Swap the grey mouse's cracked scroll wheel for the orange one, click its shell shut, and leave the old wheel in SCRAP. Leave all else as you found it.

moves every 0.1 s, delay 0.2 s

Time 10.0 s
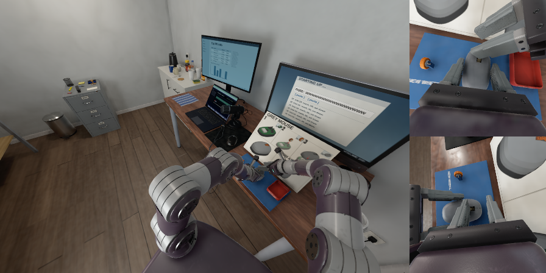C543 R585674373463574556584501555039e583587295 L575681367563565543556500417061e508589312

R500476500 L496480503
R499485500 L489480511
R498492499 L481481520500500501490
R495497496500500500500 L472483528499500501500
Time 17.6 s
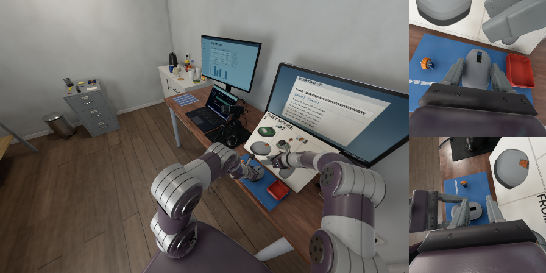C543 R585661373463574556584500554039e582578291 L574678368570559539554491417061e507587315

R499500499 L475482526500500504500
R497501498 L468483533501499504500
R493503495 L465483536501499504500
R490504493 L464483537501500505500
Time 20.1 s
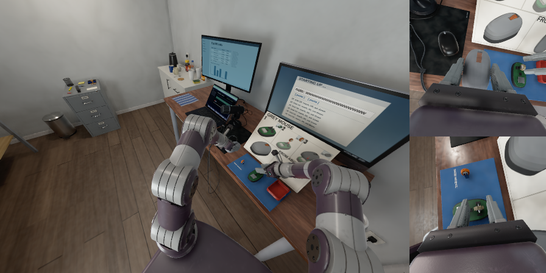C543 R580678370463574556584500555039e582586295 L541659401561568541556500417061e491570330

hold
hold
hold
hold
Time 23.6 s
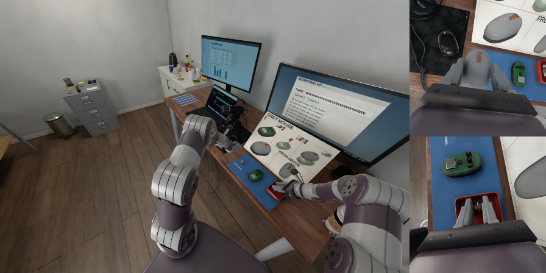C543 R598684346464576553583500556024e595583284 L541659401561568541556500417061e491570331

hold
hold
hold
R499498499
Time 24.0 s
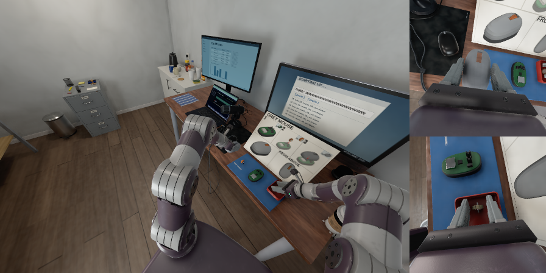C543 R598684346464577553583500556040e595583284 L541659401561568541556500417061e491570331

R499495499
R500490499
R499483501
R496478503
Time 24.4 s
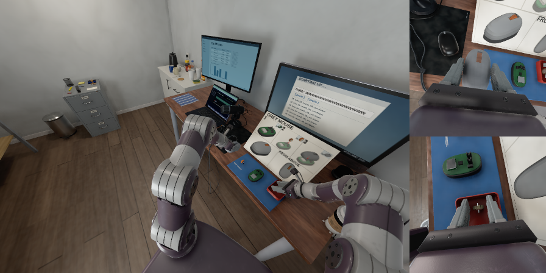C543 R598682345464577553583500556040e595582284 L541659401561568541556500417061e491570330

R491478509
R483482517
R475487527501500500500
R468494534501501501500
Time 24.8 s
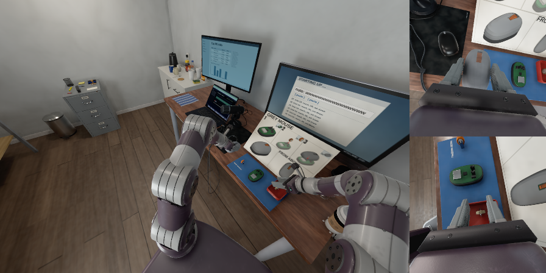C543 R595674349464577553583500556040e592577283 L541659401561568541556500417061e491570331

R465497537
R464497539
R464498539502500500500
R463498540
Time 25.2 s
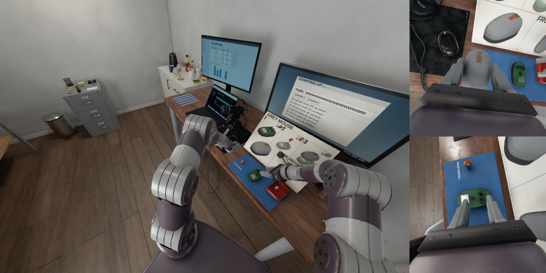C543 R580671366464576554583501555040e580578291 L541659401561568541556500417061e491570330

R465498538502501501500
R467499536
R471501532
R477504526
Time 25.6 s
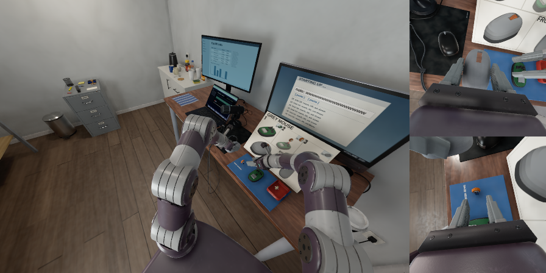C543 R564671383463575555584501555040e571586299 L541659401561568541556500417061e491570330

R484505517
R491504509
R496502504
hold
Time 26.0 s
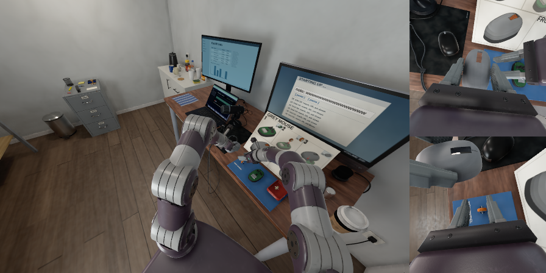C543 R557673391463575555584500555040e566593302 L541659401561568541556500417061e491570330

hold
hold
hold
hold
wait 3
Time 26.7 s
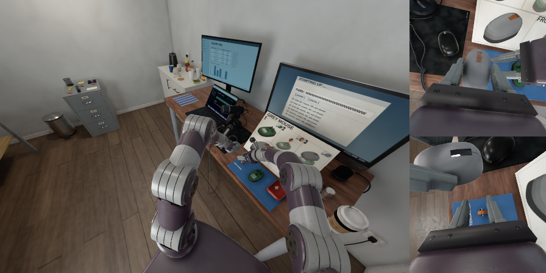C543 R556674392463574556584500555040e566593303 L541659401561568541556500417061e491570330

hold
R501499498
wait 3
R502502497
R504506496
R506511495
R506515495
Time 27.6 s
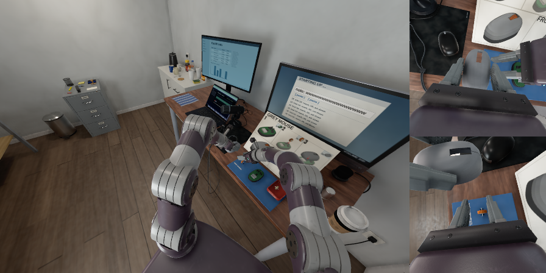C543 R557674392463574556584500555040e566594303 L541659401561568541556500417061e491570330

R504516496
R502513498
R501508498
R501503498
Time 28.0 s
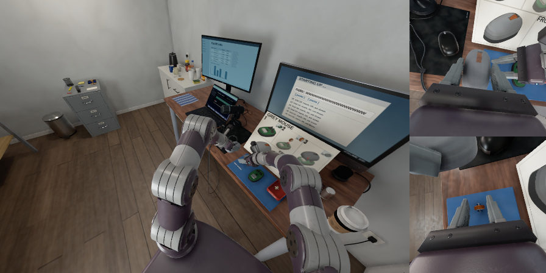C543 R559681390463574556584500555040e568598303 L541659401561568541556500417061e491570330

hold
hold
R500499499500500500478
hold
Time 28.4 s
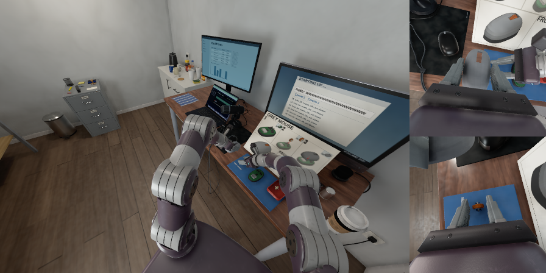C543 R559683390463574556584500555040e568599304 L541659401561568541556500417061e491570330

hold
hold
R500499498501500500494
hold
R500498499
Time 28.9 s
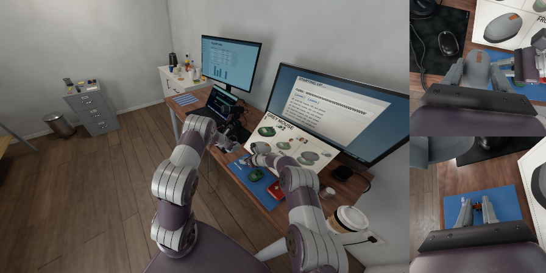C543 R559683390463575556584500555024e568599304 L541659401561568541556500417061e491570330

R500496499
R500494498
R500488498
R501483497
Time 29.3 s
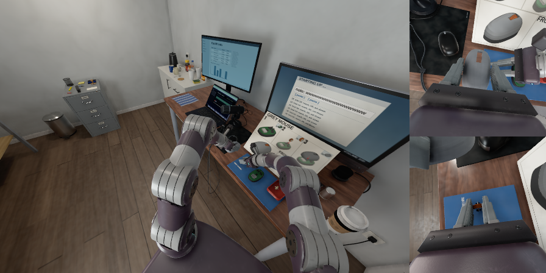C543 R559682390463574556584500555024e568599304 L541659401561568541556500417061e491570330

R506480493
R513481487
R522486478
R530491470
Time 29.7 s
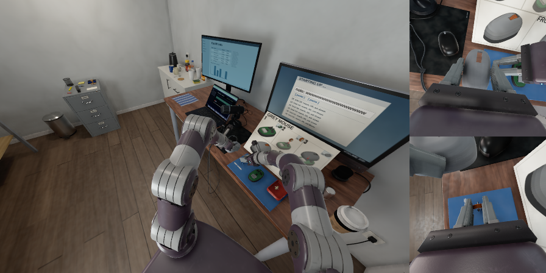C543 R561675389464574557584500554024e570591301 L541659401561568541556499417061e491570330

R533496466
R532500467
R526503473
R517505482
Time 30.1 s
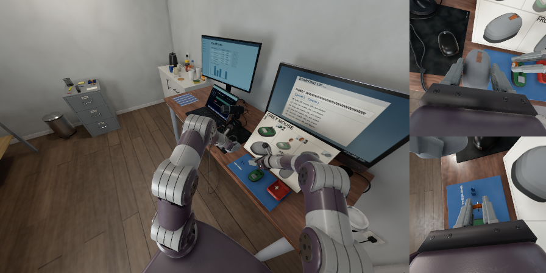C543 R572672378464574557584500554024e575585296 L541659401561568541556499417061e491570330

R509505490
R503504495
R500502498
hold
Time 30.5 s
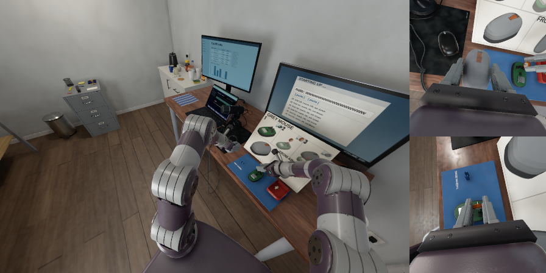C543 R580674370463574556584500555024e581583293 L541659401561568541556500417061e491570330

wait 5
R501500499
R502501498500501500500
R502503498
R502505498500501500500
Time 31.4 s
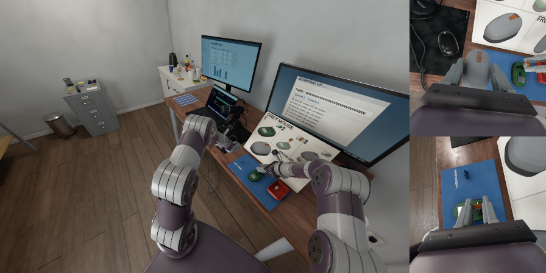C543 R580675370463574556584500555024e581584293 L541659401561568541556500417061e491570330

R501507499
R500508499
R500507499
R500505499
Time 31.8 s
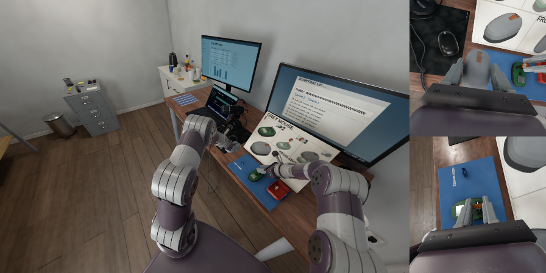C543 R581678370464574556584500554024e582586294 L541659401561568541556500417061e491570330

R500503499
R500502498
L500499499
hold
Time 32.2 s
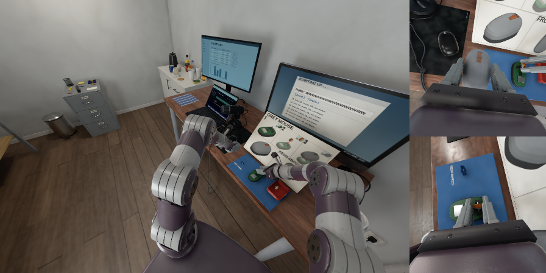C543 R581680370464574557584500554024e582587295 L541659401561568541556500417061e491570331

hold
R500500499500500500516
hold
hold
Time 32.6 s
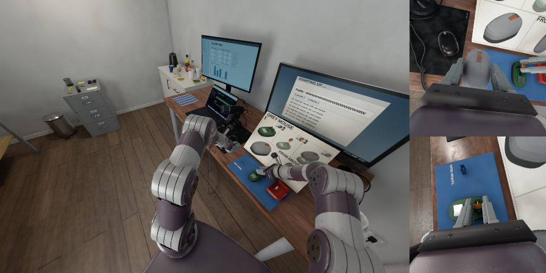C543 R581680370464574556584500554032e582587295 L541659401561568541556500417061e491570330

hold
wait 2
R500497499 L501499498
R500494499 L502499497
R501490498 L506501493
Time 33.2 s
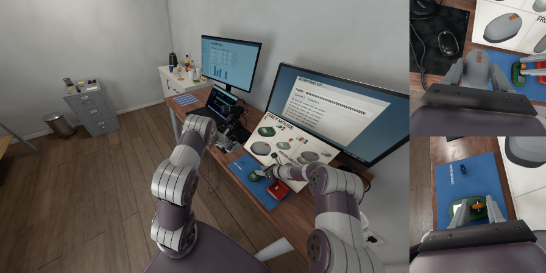C543 R581680370464574556584500554040e582588295 L541659401561568541556500417061e491570330

R502485497 L512504486
R505483491 L519506479501501500500
R511484481 L526508473501501499500
R518487471 L530510469501501499500
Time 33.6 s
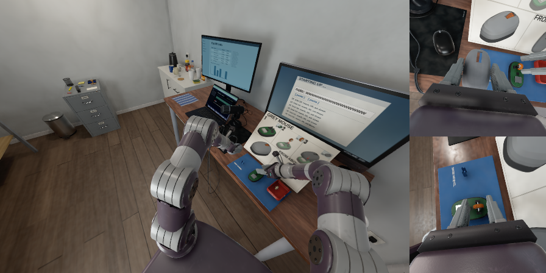C543 R582675368464574556584500554040e582583292 L547661395561568541556500417061e494571327

R524490462 L531511467501501499500
R526492458500501500500 L531511467501501498500
R525494459 L531511467
R521495466 L529511468
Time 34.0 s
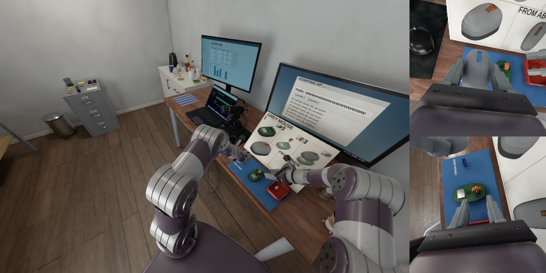C543 R590671356464574557585500553040e586577286 L558665384562567541555500417061e498574322

R515497476 L527512470501501499500
R508499486 L523512474
R502499494 L517512479500501499500
L510511485
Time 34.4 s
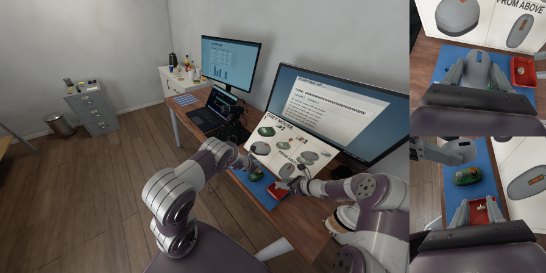C543 R598669343465574557585500553040e592572278 L572672371563565542554501416061e504582312

R499499499 L505508491
L502504495
hold
hold
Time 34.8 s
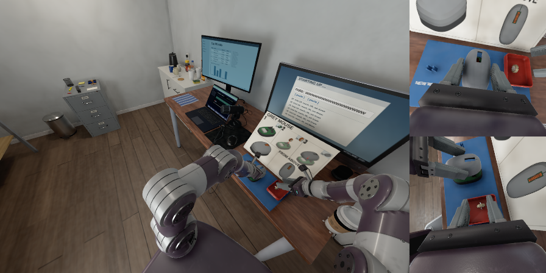C543 R598669343465574557585500553040e592572278 L576675366564565541554500416061e506585310

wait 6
L499499500
R498499500
hold
hold
hold
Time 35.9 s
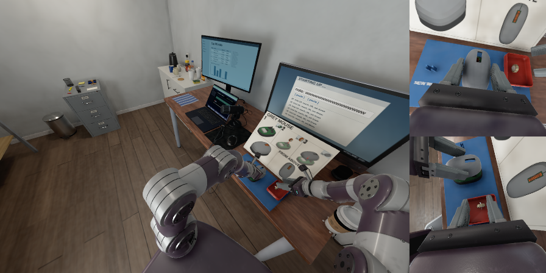C543 R598669343465574557585500553040e592572278 L576675366564565541554500416061e506585311

L499501500
L499504500
L499507501
L499509501
L499510500
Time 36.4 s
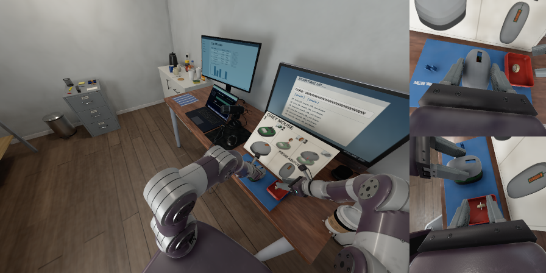C543 R598669343465574557585500553040e592572278 L576676367564565541554500416061e506586311

L499508499
L499506499
L499505499
L499505499
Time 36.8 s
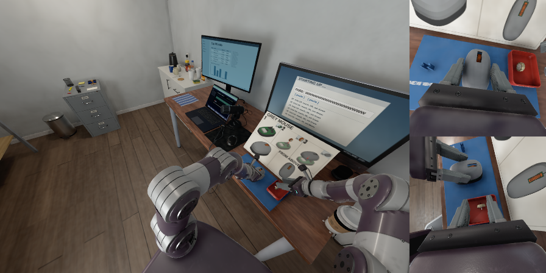C543 R598669343465574557585500553040e592572278 L576681367564565541554500416061e507590312

L499504499
L499503499
L499502499500500500500
L499501499
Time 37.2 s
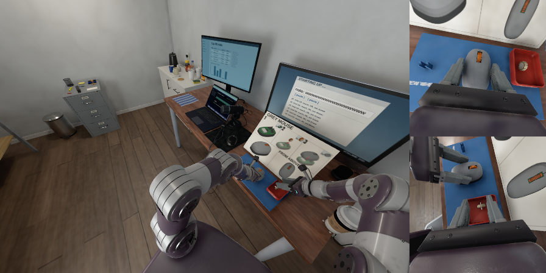C543 R598669343465574557585500553040e592572278 L576683367564564542554500416061e508591313

L499499499
L499496499
L499494499
R499499499
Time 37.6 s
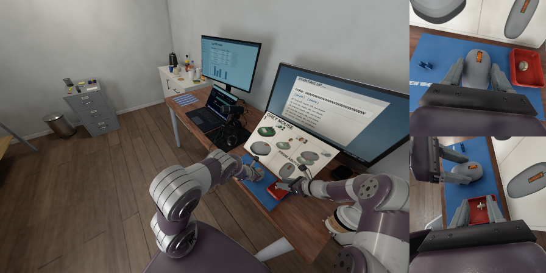C543 R598669343465574557585500553040e592572278 L576683367564564542554501416061e508591312

L499497499
hold
hold
hold
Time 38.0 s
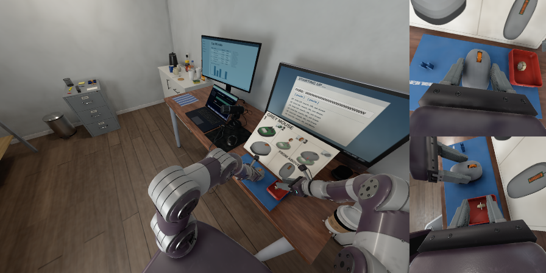C543 R598669343465574557585500553040e592572278 L576681367564565541554500416061e507590312

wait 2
L499500500
L499501500
L500502499
L500502499
L499501499
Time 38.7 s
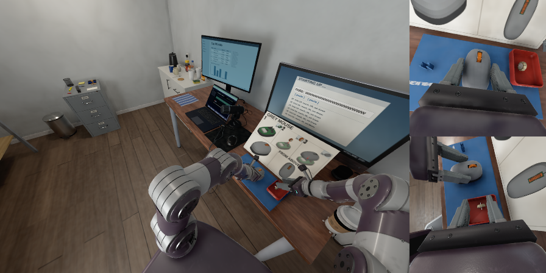C543 R598669343465574557585500553040e592572278 L576682367564565541554500416061e507590312

hold
hold
hold
L499499499500500500533
hold
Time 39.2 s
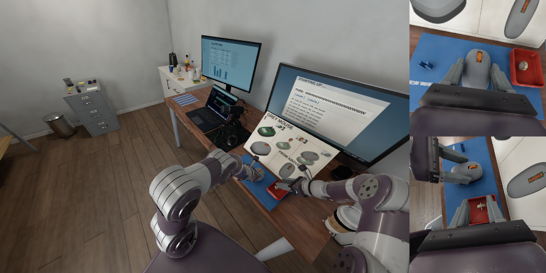C543 R598669343465574557585500553040e592572278 L576683367564565541554500416061e507591312

hold
hold
hold
hold
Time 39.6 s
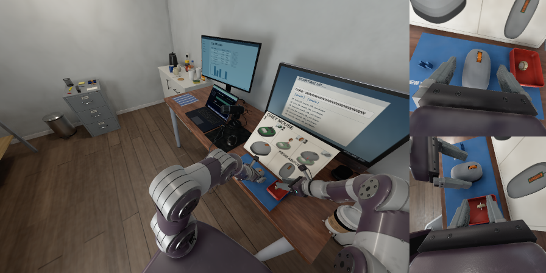C543 R598669343465574557585500553040e592572278 L575683367564565541554500416094e507591312

L500495500
L500490500
L497483499
L494476498
L489472497
L483470497
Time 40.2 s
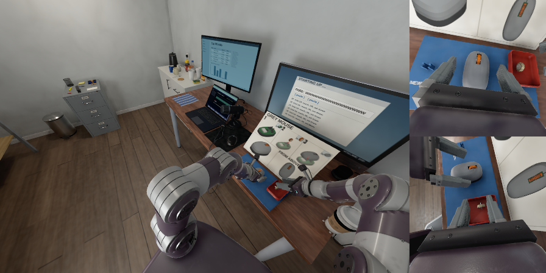C543 R598669343465574557585500553040e592572278 L575677367564565541554500416094e505586311

L482473497
L485480498
L491488499
L496495499
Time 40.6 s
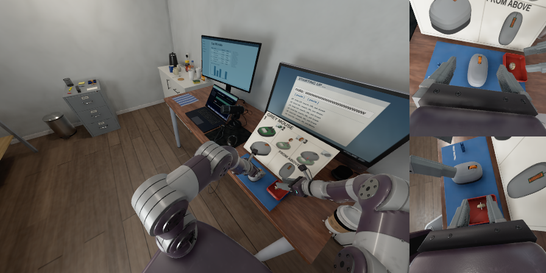C543 R598669343465574557585500553040e592572278 L569667366564564542554500416094e501578308

hold
hold
hold
hold
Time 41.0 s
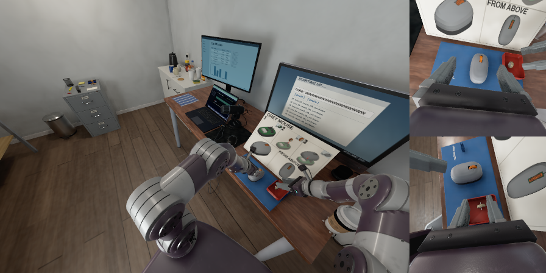C543 R598669343465574557585500553040e592572278 L567664366564565541554500416094e499575307

hold
hold
hold
hold
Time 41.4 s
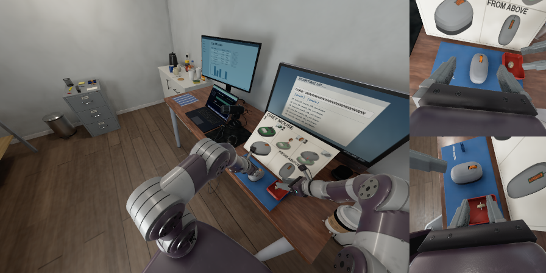C543 R598669343465574557585500553040e592572278 L567664366564565541554500416094e499575307

hold
hold
hold
hold
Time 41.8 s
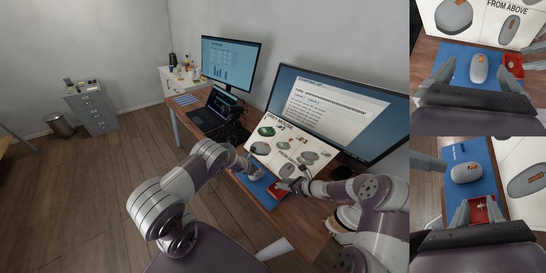C543 R598669343465574557585500553040e592572278 L567664366564565541554500416094e499575307

done
